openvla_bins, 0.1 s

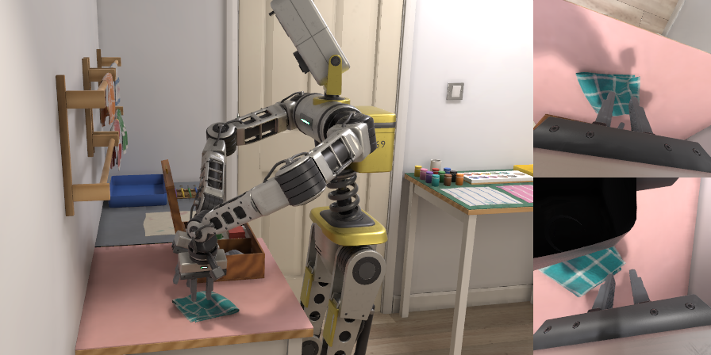R -217 268 1523, -35 92 15, -90 -29 -33, 26. L -163 292 1451, -9 86 50, -96 6 -26, 26. Base. Camera 716, 2 -97 -25

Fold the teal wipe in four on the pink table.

131 127 130 129 126 124 61 131 127 129 126 126 128 60 128 128 128
